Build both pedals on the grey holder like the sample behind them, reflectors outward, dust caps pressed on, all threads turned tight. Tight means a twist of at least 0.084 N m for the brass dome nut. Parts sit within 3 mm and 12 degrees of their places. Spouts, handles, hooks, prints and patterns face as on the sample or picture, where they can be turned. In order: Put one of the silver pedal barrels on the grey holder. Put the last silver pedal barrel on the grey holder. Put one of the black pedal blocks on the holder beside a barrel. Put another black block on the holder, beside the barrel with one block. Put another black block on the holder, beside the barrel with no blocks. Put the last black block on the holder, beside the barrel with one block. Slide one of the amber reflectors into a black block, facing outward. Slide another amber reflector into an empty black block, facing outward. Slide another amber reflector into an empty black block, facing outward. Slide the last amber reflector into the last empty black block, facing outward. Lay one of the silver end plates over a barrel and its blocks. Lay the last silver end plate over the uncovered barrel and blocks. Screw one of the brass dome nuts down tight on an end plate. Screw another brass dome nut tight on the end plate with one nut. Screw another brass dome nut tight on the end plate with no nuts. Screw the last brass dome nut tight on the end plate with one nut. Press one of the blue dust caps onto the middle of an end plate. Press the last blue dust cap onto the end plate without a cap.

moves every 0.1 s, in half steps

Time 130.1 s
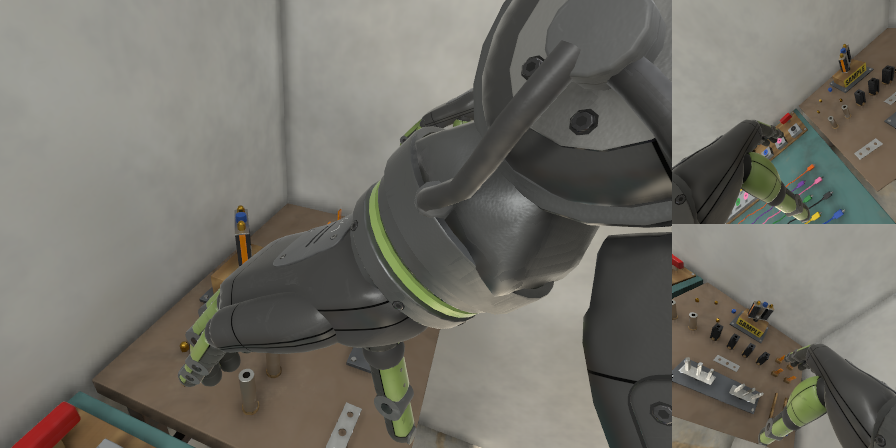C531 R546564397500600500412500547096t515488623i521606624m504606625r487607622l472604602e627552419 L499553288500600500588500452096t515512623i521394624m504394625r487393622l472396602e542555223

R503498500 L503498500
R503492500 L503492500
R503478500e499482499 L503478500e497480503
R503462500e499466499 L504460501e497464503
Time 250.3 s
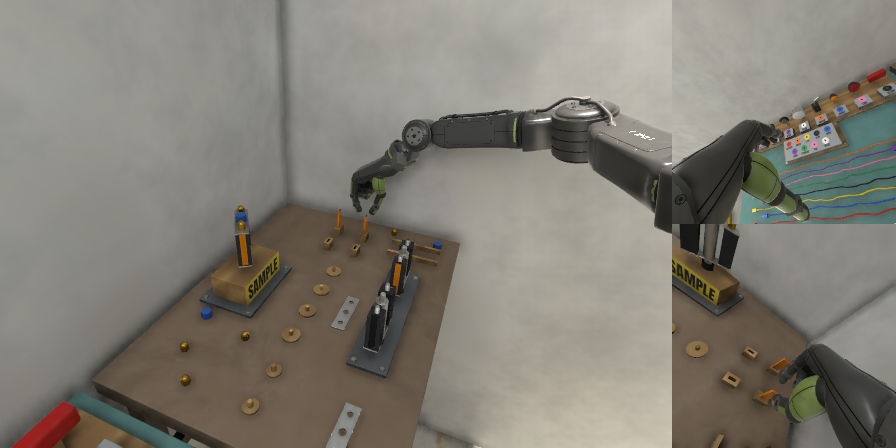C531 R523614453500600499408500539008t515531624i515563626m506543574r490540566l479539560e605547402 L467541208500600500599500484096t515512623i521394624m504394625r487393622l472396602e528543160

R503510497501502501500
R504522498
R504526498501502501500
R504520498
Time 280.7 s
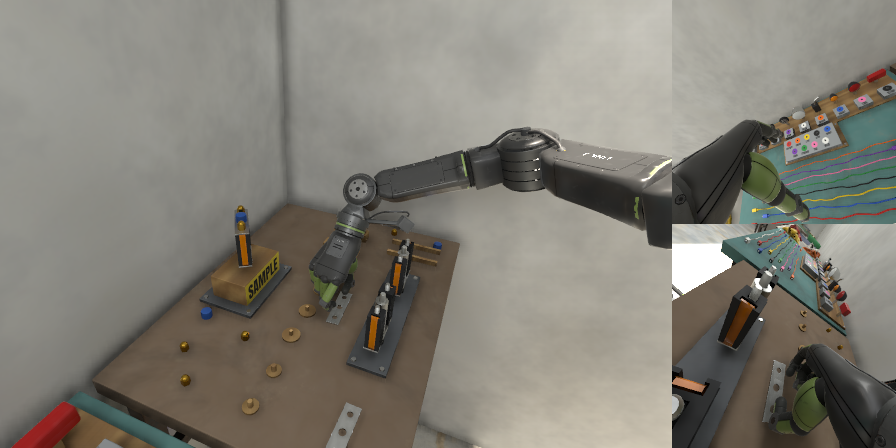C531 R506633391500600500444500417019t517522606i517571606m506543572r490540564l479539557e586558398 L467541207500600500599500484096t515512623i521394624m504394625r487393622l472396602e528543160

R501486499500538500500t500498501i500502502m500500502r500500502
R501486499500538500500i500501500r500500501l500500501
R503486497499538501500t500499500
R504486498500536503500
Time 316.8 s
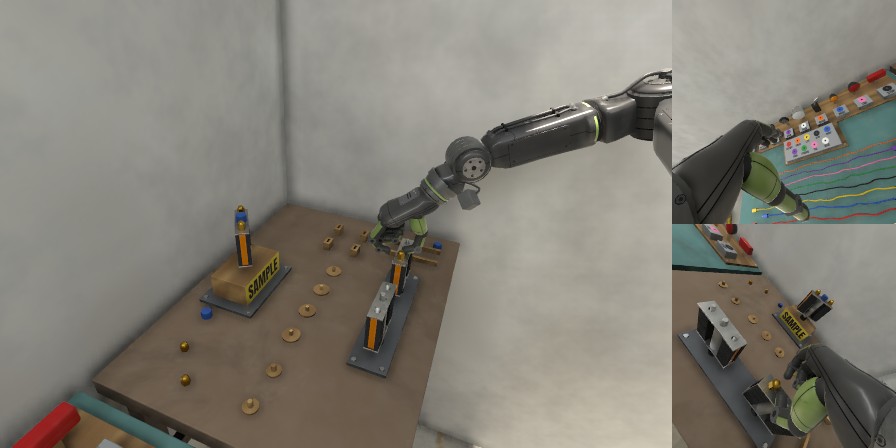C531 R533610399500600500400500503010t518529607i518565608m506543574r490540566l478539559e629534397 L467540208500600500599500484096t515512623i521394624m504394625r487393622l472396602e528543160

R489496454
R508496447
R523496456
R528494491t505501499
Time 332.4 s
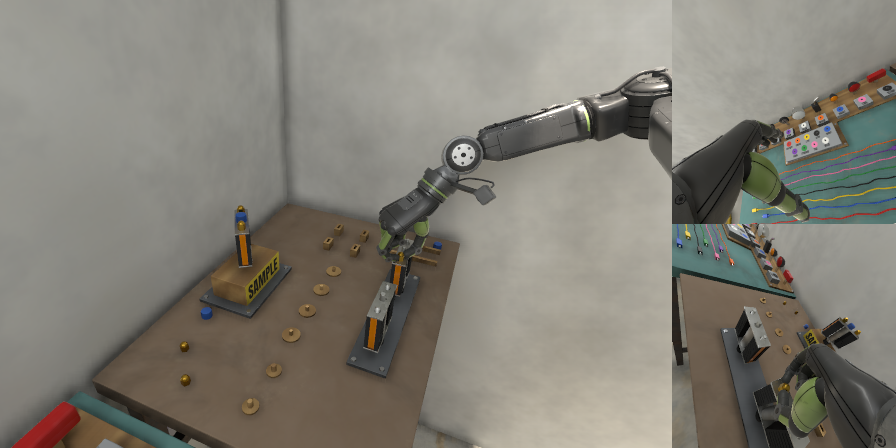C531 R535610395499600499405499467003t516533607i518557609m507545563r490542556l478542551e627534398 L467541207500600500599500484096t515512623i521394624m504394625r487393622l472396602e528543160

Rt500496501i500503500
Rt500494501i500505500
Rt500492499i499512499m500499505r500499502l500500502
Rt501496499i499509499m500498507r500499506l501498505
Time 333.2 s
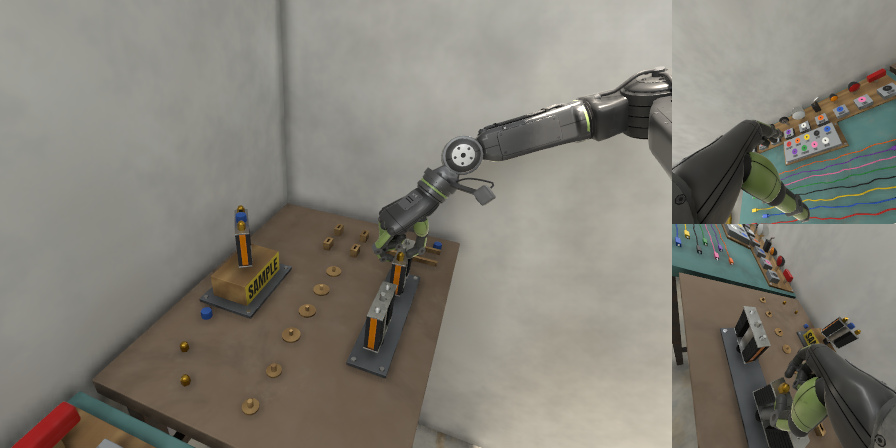C531 R535610395500600499405499468014t517526607i517568608m507543573r490540563l479539558e627534398 L467541207500600500599500484096t515512623i521394624m504394625r487393622l472396602e528543160

Rr500500502l500500502
R501494499r500500502
R501478499r500500502
R498462496500502500500
R478452485500510500500
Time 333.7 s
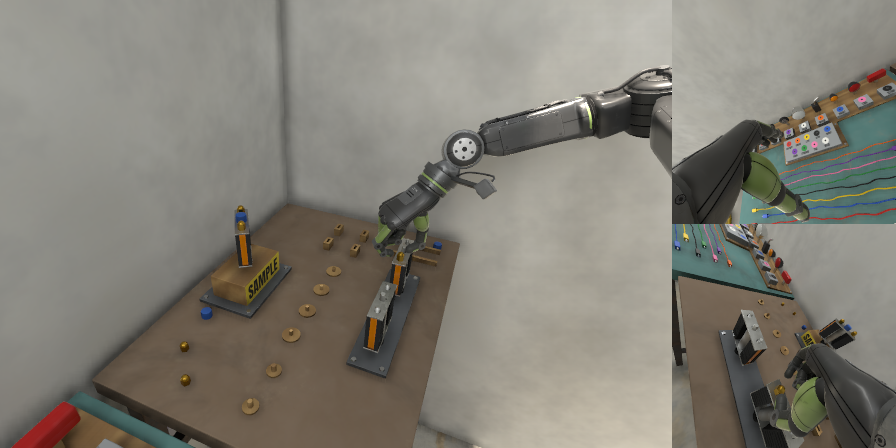C531 R534606395500600499405499468014t517526607i517567608m507544574r490540566l478539559e628533397 L467541208500600500599500484096t515512623i521394624m504394625r487393622l472396602e528543160

R454452473500518500500
R430466461500522500500
R411482451500526500500
R404494447500528500500
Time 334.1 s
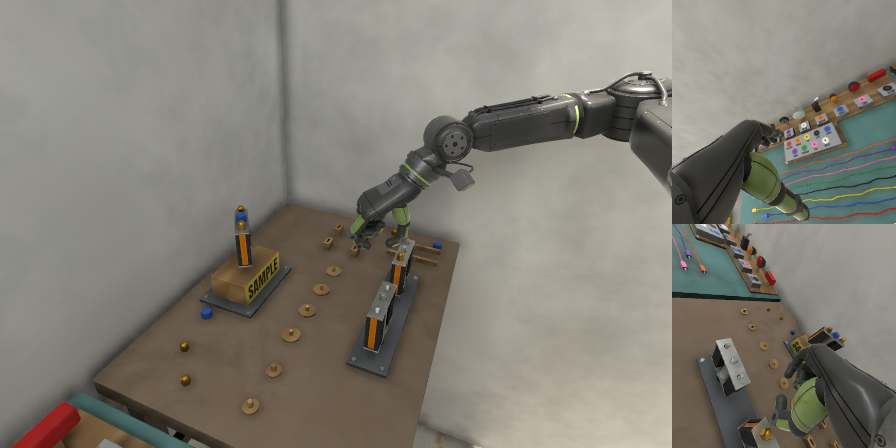C531 R523599389500600499402500481014t517526607i517567608m507544574r490540566l478539559e618538400 L467540207500600500599500484096t515512623i521394624m504394625r487393622l472396602e528543160

R404500447501530501500
R405504449501530501500
R407508450501528501500
R408512449500528500500e392554486
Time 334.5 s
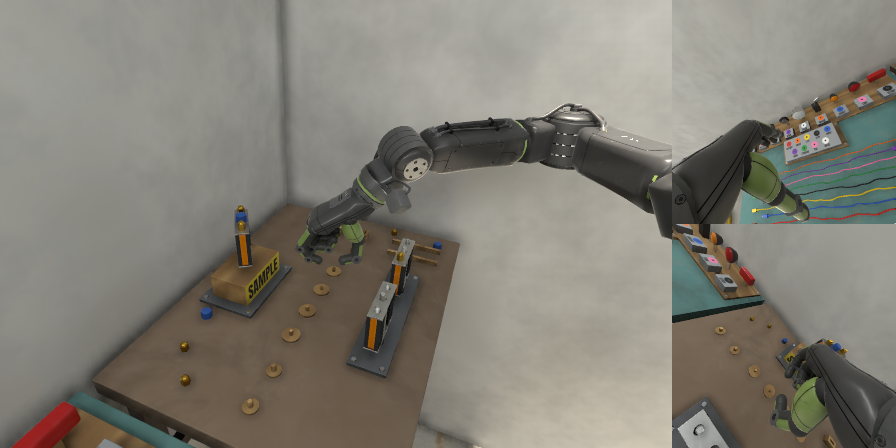C531 R500600377500600499400500504014t517526607i517567608m507544574r490540566l478539559e597552401 L467541207500600500599500484096t515512623i521394624m504394625r487393622l472396602e528543160

R408514449501528501500e386544475
R407518450501528501500
R408522449501528501500
R410526450501528501500
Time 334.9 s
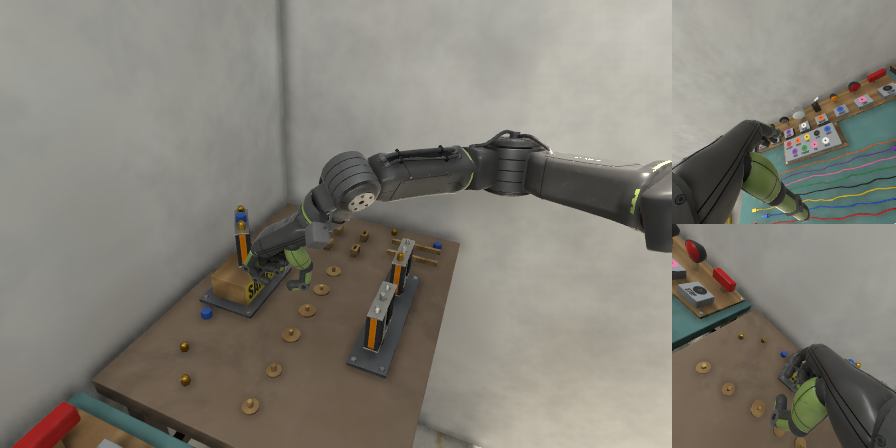C531 R479604366500600499403500525014t517526607i517567608m507544574r490540566l478539559e573561394 L467541207500600500599500484096t515512623i521394624m504394625r487393622l472396602e529543160

R411530451500528500500
R414534451500528500500
R415540453501528501500
R420548457501528501500
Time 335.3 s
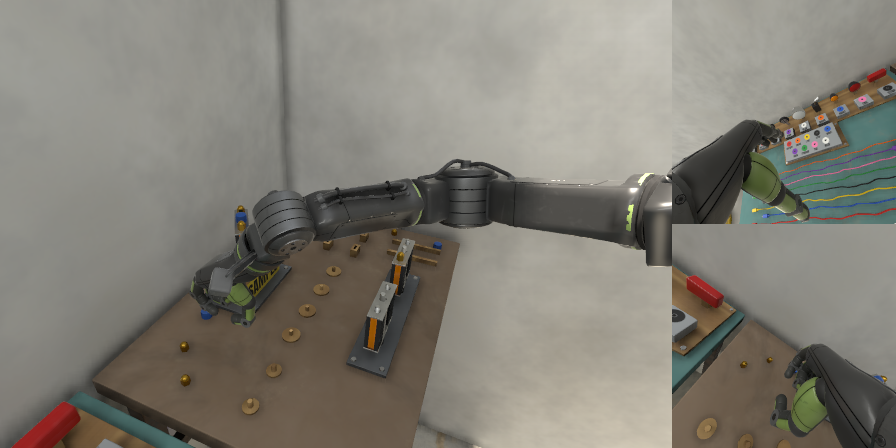C531 R460612355500600499411500545014t517526607i517567608m507544574r490540566l478539559e552568378 L467541207500600500599500484096t515512623i521394624m504394625r487393622l472396602e529543160

R425556460501528501500
R441560469501522501500
R458562480501516501500
R480554492
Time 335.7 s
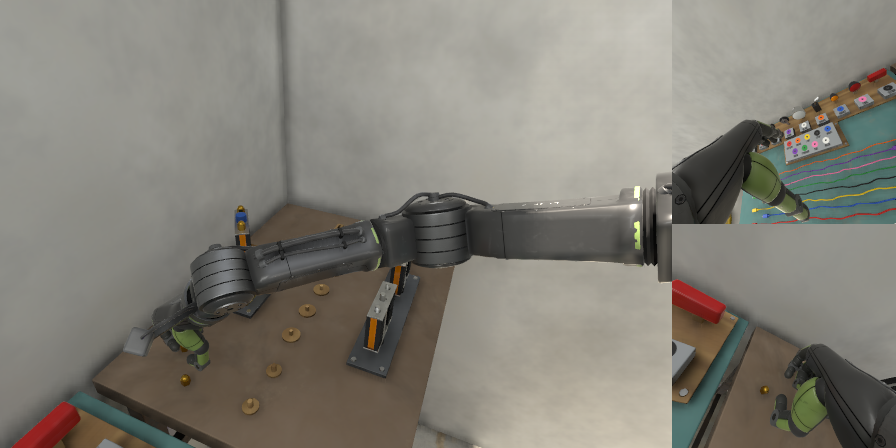C531 R446624347500600500419500559014t517526607i517567608m507544574r490540566l478539559e540572360 L467541207500600500599500484096t515512623i521394624m504394625r487393622l472396602e529543160

R496542499e491510478
R504524504
R503508503499500501500
R503500503
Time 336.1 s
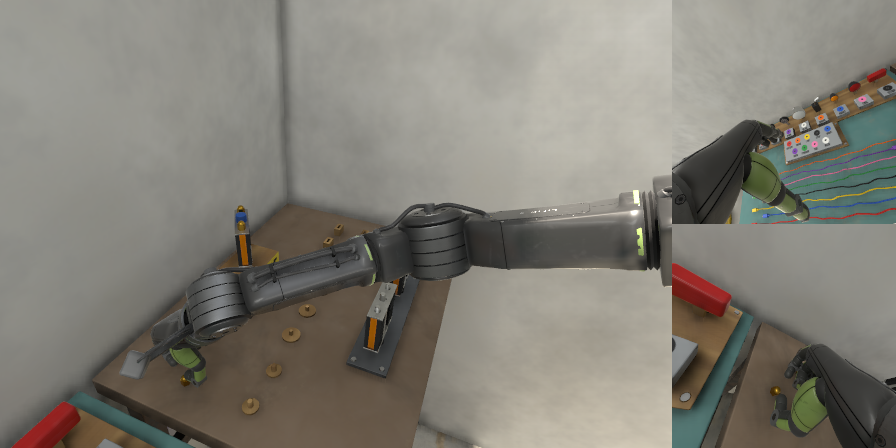C531 R445630347499600500420500560014t517526607i517567608m507544574r490540566l478539559e539573358 L467541207500600500599500484096t515512623i521394624m504394625r487393622l472396602e529543160

hold
hold
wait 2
R504498504
R504498507
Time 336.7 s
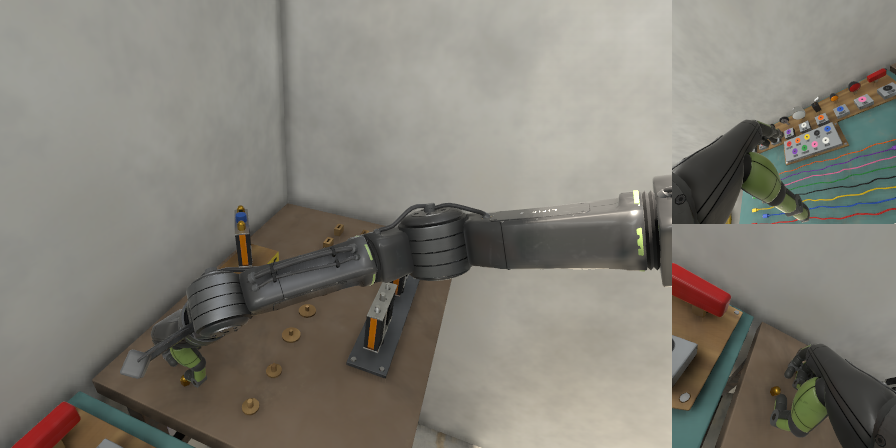C531 R445630347499600500420500560014t517526607i517567608m507544574r490540566l478539559e539573358 L467541207500600500599500484096t515512623i521394624m504394625r487393622l472396602e529543160

hold
hold
hold
R503512500
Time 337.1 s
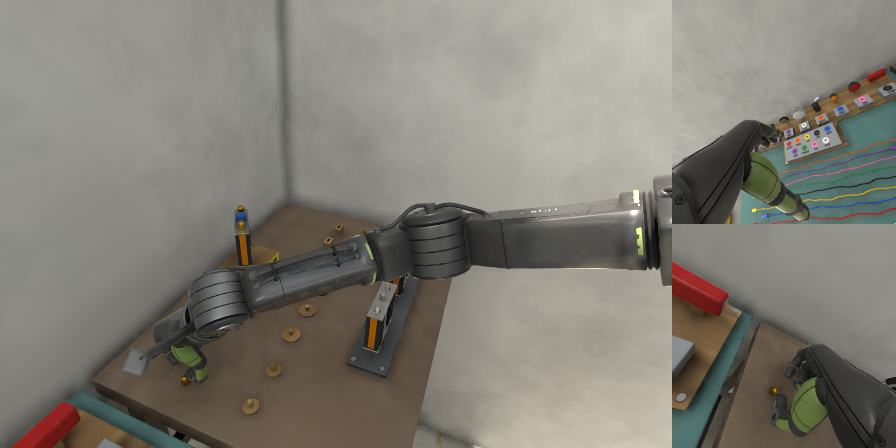C531 R445631347499600500420500560014t517526607i517567608m507544574r490540566l478539559e539574358 L467541207500600500599500484096t515512623i521394624m504394625r487393622l472396602e529543160

R503526497
R503528497
R503520500
R504512501
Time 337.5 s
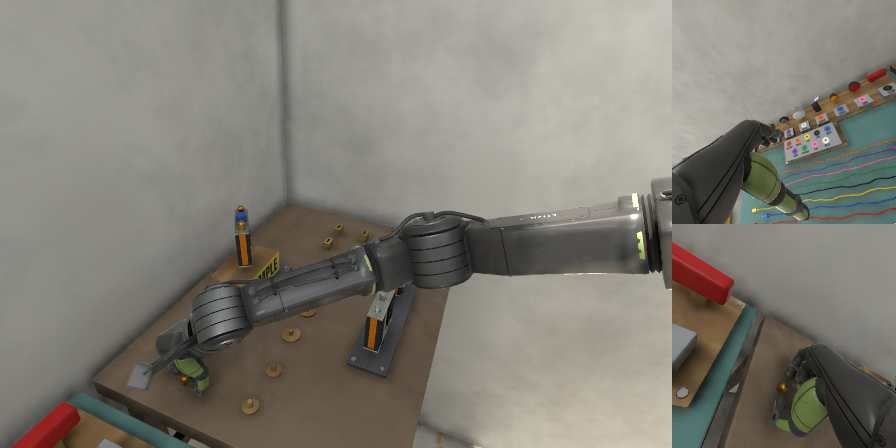C531 R445636347500600500420500560014t517526607i517567608m507544574r490540566l478539559e539576356 L467541207500600500599500484096t515512623i521394624m504394625r487393622l472396602e529543160

hold
hold
hold
Rt501505500i501495500
hold
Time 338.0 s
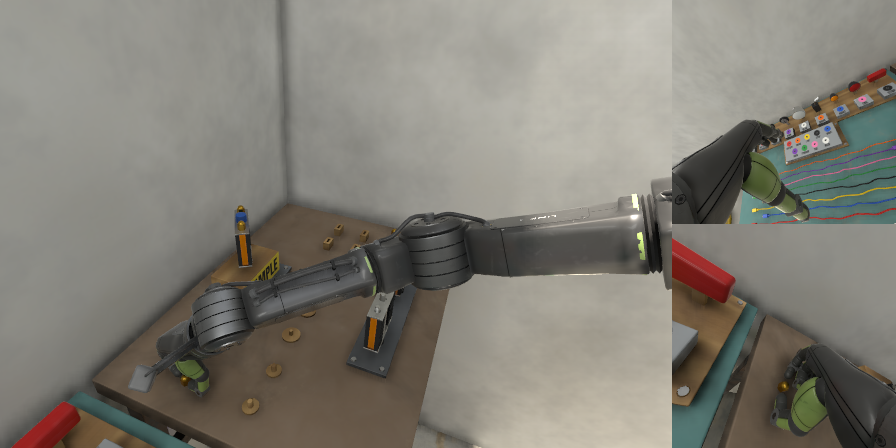C531 R446637347499600500420500560012t517527607i517566608m507544574r490540566l478539559e539576356 L467541207500600500599500484096t515512623i521394624m504394625r487393622l472396602e529543160

Ri501495500
Ri500495500
Rt500501500i500495500
Rt500502500i500495500
